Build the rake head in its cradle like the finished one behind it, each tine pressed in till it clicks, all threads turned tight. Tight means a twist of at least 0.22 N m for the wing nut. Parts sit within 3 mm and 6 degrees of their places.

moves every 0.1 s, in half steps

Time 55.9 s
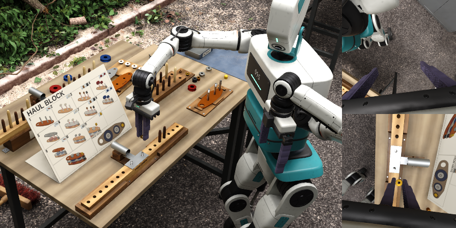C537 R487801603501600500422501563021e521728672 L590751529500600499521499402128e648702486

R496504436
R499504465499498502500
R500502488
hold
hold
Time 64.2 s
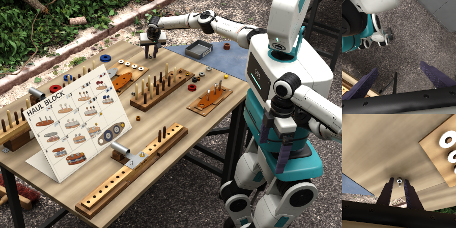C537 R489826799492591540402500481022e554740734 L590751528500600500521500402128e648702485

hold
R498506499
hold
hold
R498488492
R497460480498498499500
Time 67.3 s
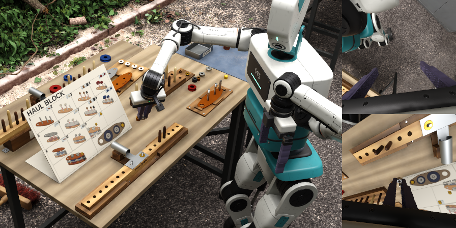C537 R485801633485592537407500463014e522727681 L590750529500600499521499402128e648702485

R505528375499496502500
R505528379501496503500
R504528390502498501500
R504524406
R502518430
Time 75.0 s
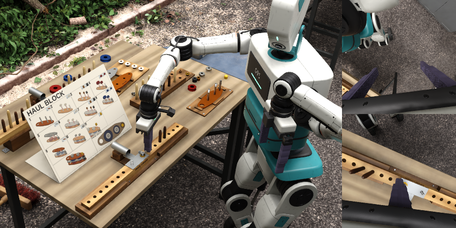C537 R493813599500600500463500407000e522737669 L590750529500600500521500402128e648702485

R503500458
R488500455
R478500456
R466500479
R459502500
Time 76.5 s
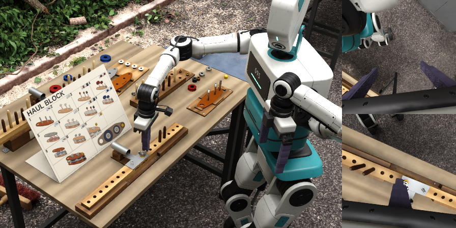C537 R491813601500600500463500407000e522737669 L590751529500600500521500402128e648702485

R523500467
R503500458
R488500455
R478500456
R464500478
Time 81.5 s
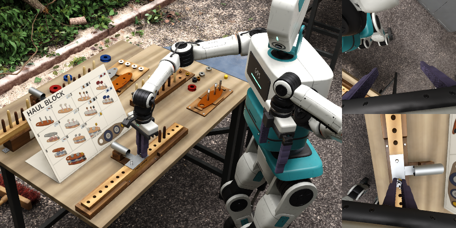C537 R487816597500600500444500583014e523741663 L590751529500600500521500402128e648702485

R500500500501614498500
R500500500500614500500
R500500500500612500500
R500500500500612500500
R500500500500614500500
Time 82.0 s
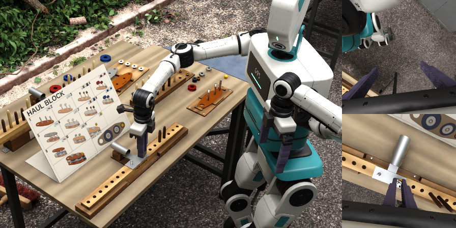C537 R487816597500600500547500588014e523742663 L590751529500600500521500402128e648702485

R500500500500614500500
R500500500500610500500
R500500500501590498500
R500500500501566498500
R500500500500556500500
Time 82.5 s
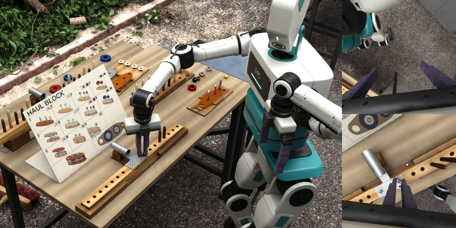C537 R487816597500600500597500524014e523743663 L590751529500600500521500402128e648702485

R500500500500556500500
R500500500500556500500
R500500500500554500500
R500500500500536500500
R500500500500488500500
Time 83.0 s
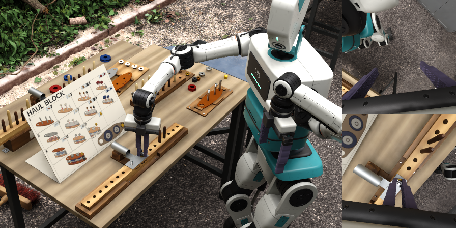C537 R487816597500600500599500487014e523744663 L590751529500600500521500402128e648702485

hold
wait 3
R500500500500498500510
R500500500500498500508
hold
hold
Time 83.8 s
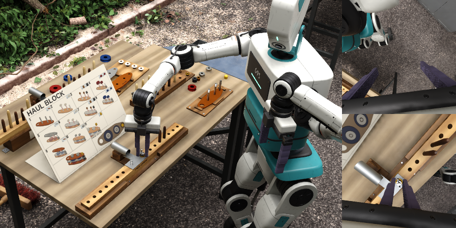C537 R487816597500600500600500494024e523744663 L590751529500600500521500402128e648702485

R500494500
R500472500
R500458509
R500468534500498500500
R501482564
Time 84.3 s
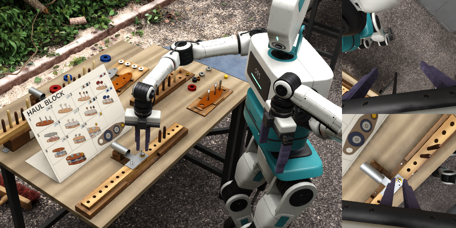C537 R487809600499600500600501495022e522741667 L590751528500600500521500402128e648702485

R501486597501498498500
R506486618501496498500
R511488625
R516488628499496497500
R524488627
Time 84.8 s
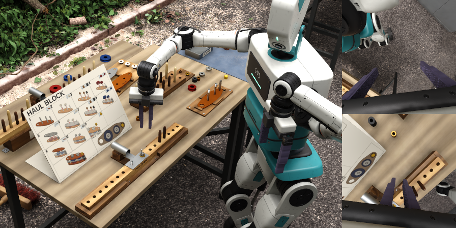C537 R490806632500600499600500498022e527740698 L590751529500600500521500402128e648702485

R526488626501496498500
R531488627
R534488624501498498500
R537490623501496498500
R540490622
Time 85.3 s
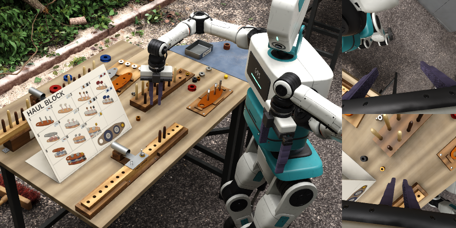C537 R499802666500600499600500502022e545736727 L590751529500600500521500402128e648702485

R543490622
R543490622
R543490622501498498500
R542492623
R539492624
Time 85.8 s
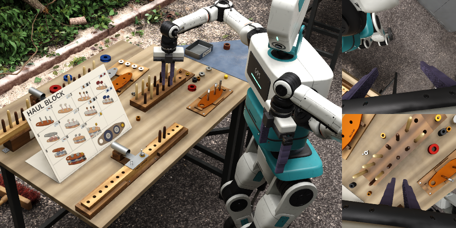C537 R511799701500600499600500503022e572730745 L590751529500600500521500402128e648702485

R534492621502500501500
R527494613
R520494600e555490512
R514496578
R507498554
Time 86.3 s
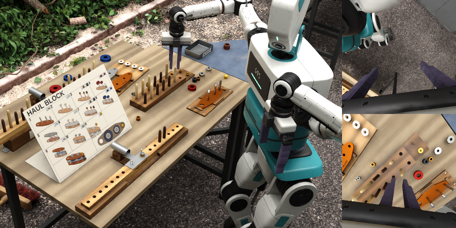C537 R519798729500600499600500503022e591725749 L590751529500600500521500402128e648702485

R503500527
hold
hold
hold
R501524498
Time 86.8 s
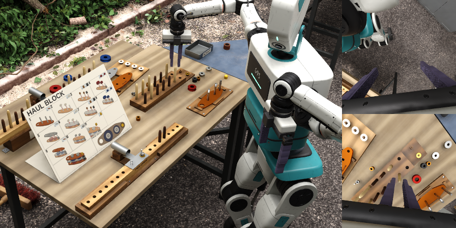C537 R519798733500600500600500503022e592725749 L590751529500600500521500402128e648702485

R504546497
R501548498
R500538500
R500522500
R500506500
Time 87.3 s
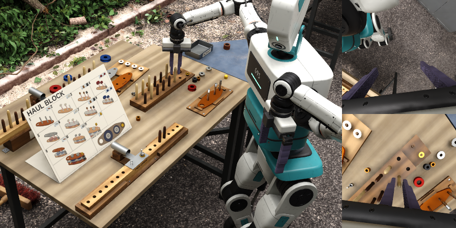C537 R519808732500600500600500503022e591725749 L590751529500600500521500402128e648702485

hold
hold
R500500500500500500478
hold
hold
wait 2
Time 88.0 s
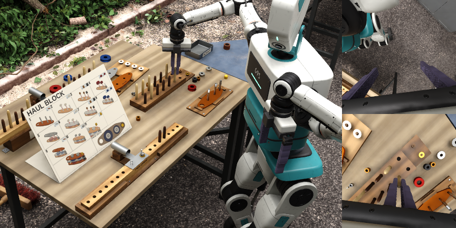C537 R519808732500600500600500503011e591725749 L590751529500600500521500402128e648702485

hold
R500486500
R500462500
R501452489500494500500
R501458469498484499500
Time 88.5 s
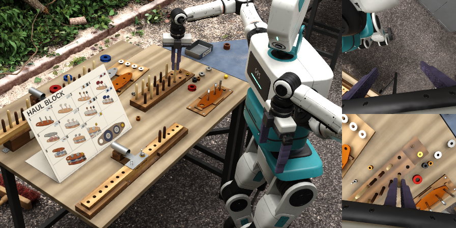C537 R520800731500600500600500507010e592725749 L590751529500600500521500402128e648702485

R502464442495470497500
R501464411493458496500
R498464392493448496500
R497470382492440498500
R496478379491436500500
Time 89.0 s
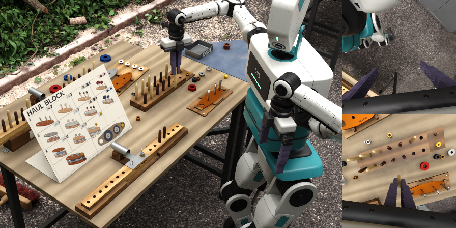C537 R519791703503600495586500552010e582727748 L590751529500600500521500402128e648702485

R494484378493434501500
R491490379495432502500
R490496378495432504500e409510459
R490502378497436505500
R487506379497438505500
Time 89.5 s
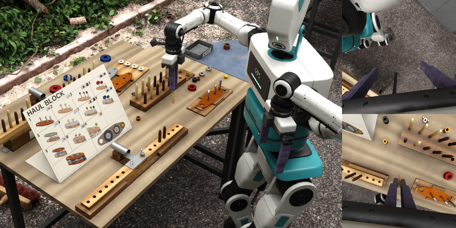C537 R516790669504600495537503593010e557731737 L590751529500600499521499402128e648701485

R489516380499440506500
R490522382501444507500
R491524388503450506500
R492526398503458506500e438512413
R494524416502466505500e455506427
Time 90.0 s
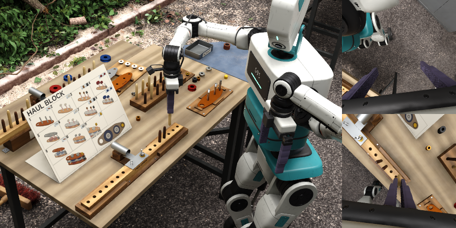C537 R513796639501600499489501599010e534736713 L590750528500600499521499402128e648701485

R496520441501476503500
R499514465501486503500
R499506486
R501502498500498500500
R502500501
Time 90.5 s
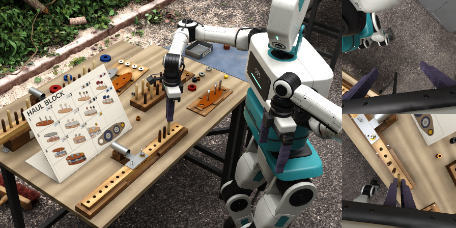C537 R513798632500600500479500598011e529737705 L590751529500600500521500402128e648702485

hold
R500502500
R503504499
R503512499
R502520501
R500524500
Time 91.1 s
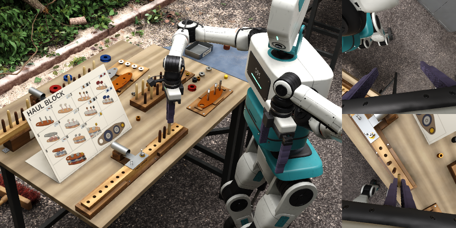C537 R513801632500600500479500598011e529738705 L590751529500600500521500402128e648702485

R500528500
R500530500
R500530500
R502530501
R502530501
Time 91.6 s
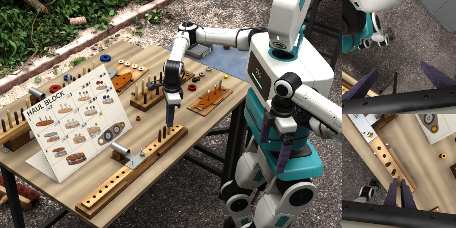C537 R513806632499600500479500598011e530741705 L590751529500600500521500402128e648702485

R502522501
R504510502
R504506502
hold
hold
R500500500500500500500
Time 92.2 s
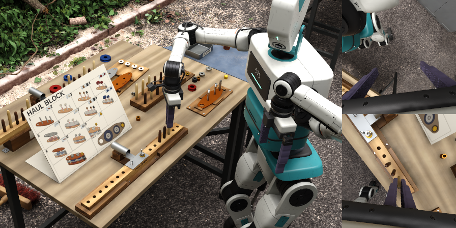C537 R513806632499600500479500598011e530741705 L590751529500600500521500402128e648702485

hold
hold
hold
R500500500500500500511
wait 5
R500498500
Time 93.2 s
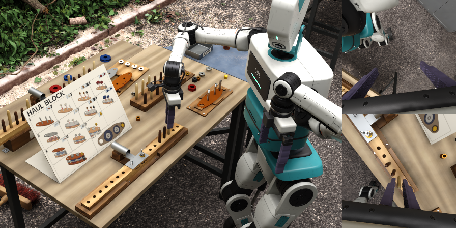C537 R513806632499600500479500598022e530741705 L590751529500600500521500402128e648702485

R502478501501500498500
R502452501
R501444503499502497500
R502452508499504497500
R502468533500510496500
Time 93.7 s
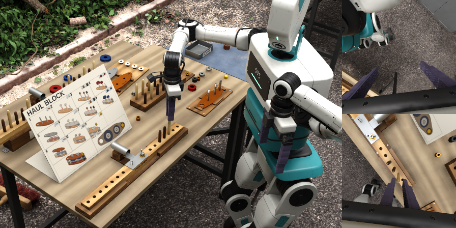C537 R513795633500600500481500598022e530736706 L590751529500600500521500402128e648702485

R500480562498518492500
R500488591495526488500
R502492608494534485500
R503496616495540484500
R500498616496542482500
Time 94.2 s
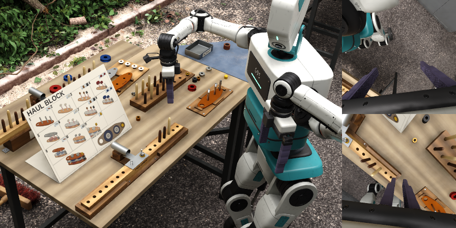C537 R514792658511599493509506599022e544735727 L590751529500600500521500402128e648702485

R499502618497544480500
R499506618497544480500
R500510616496544482500
R498512615498542483500
R498514615497538485500
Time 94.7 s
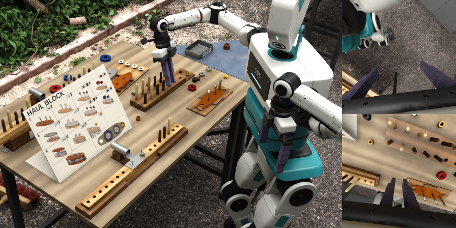C537 R514794691523595482550504586022e563732741 L590751529500600500521500402128e648702485

R498514615497536485500
R497512608498530487500
R498508595499524490500
R497504576499518493500
R497502555500512496500
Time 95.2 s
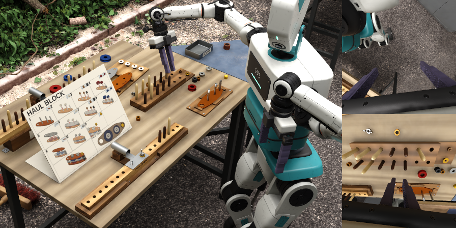C537 R514796719528592471572501570022e570731744 L590751529500600500521500402128e648702485

R499502531501506498500
R501500510500502500500
R500500500
hold
hold
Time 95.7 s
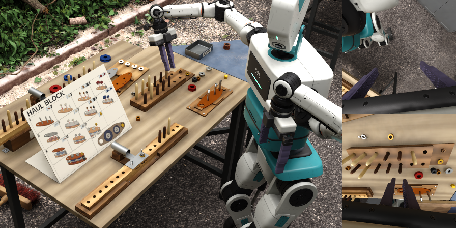C537 R514796723527591470574500567022e570731744 L590751529500600500521500402128e648702485

R500500500
R500508500
R500530500
R500552500
R500560500
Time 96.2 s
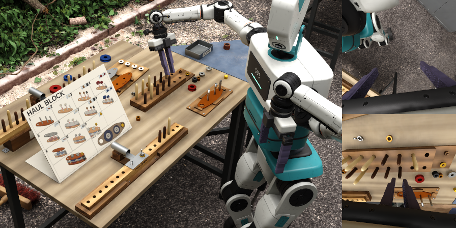C537 R514804723528591470574500568022e570732744 L590751529500600500521500402128e648702485

R500558500
R500550500
R500536500
R500516500
R500504500
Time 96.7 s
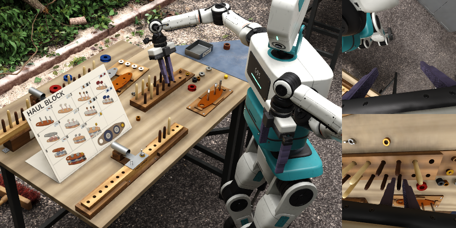C537 R514814723528591470574500568022e568735743 L590751529500600500521500402128e648702485

hold
hold
R500500500500500500478
hold
hold
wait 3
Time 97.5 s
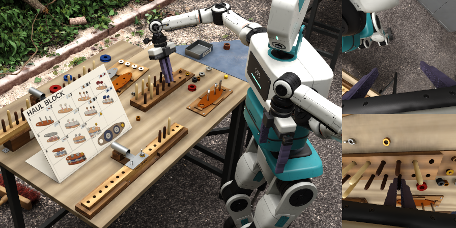C537 R514814723527591470574500568011e568735743 L590751529500600500521500402128e648702485

R500490500
R500468500
R499452493
R502454476
R504460452
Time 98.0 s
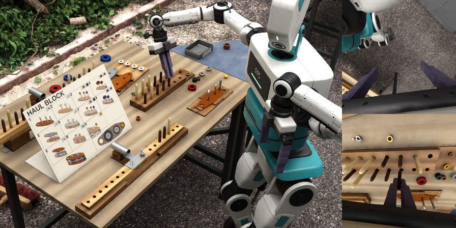C537 R514806720527591470574500567011e570733744 L590751529500600500521500402128e648702485

R505462421
R503462399e489492499
R504468388500498500500
R503476383
R504486381
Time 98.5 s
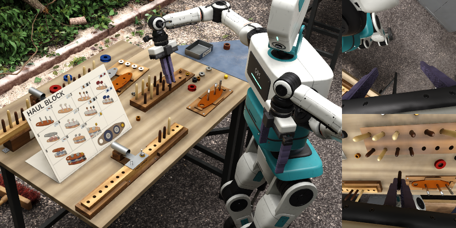C537 R515797693527592471573500568011e565732742 L590751529500600500521500402128e648702485

R503494378
R503502378
R505510379
R506518382
R510522387498500499500e446518452
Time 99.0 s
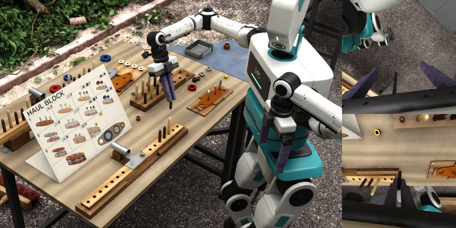C537 R515798659528592471573500568011e550737732 L590751529500600499521500402128e648702485

R510526398e453514453
R511524414
R510520437
R509516459
R503508481
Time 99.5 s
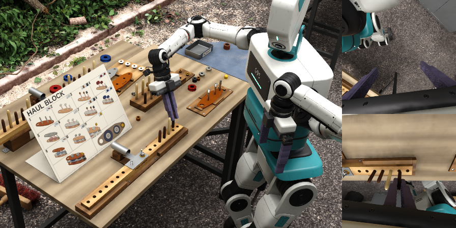C537 R518804638528591470573500568011e540741721 L590751529500600500521500402128e648702485

hold
hold
R500504500
R498510499
R498518499
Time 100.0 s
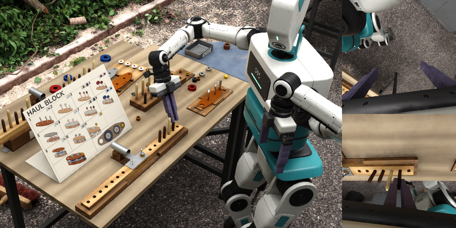C537 R518805637528591470573500568011e540741720 L590751529500600500521500402128e648702485

R500522500
R500526500
R500530500
R500530500
R500528500
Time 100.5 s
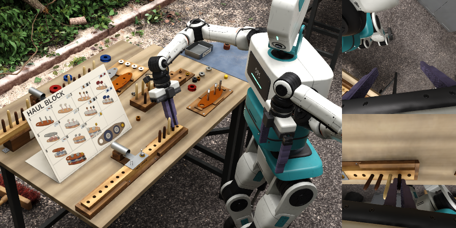C537 R518811637528591470573500568011e540744720 L590750529500600500521500402128e648702485

R498530499
hold
R500522500
R500514500
R500512500
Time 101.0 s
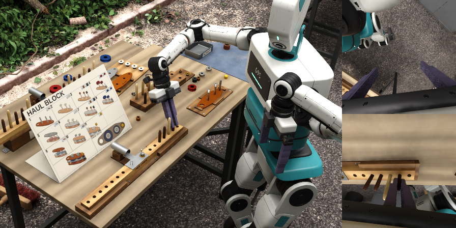C537 R518812637528591470573500569011e540744720 L590751529500600500521500402128e648702485

hold
hold
R498500499500500500500
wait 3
R500500500
hold
hold
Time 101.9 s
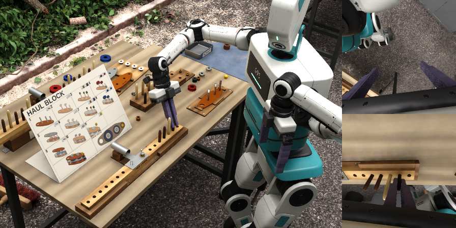C537 R518812637528591470573500569011e540744720 L590750529500600500521500402128e648702485

hold
R500500500500500500511
hold
hold
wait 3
R500494500
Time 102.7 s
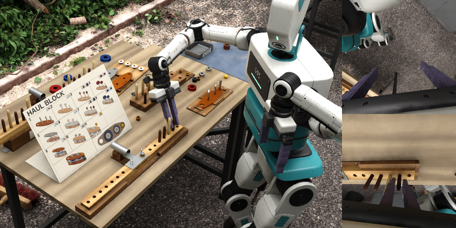C537 R518812637528591470573500569022e540744720 L590751529500600500521500402128e648702485

R500470500502500501500
R497448501
R498446504
R499458513500502500500
R496476544502504501500
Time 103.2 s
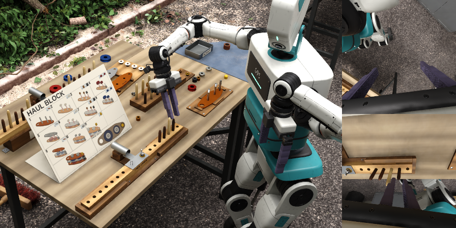C537 R517800640527592470574500568022e540740722 L590751529500600500521500402128e648702485

R493492579504508502500
R489500606504512502500
R487500623504514500500
R488500630506518501500
R488500630508520502500
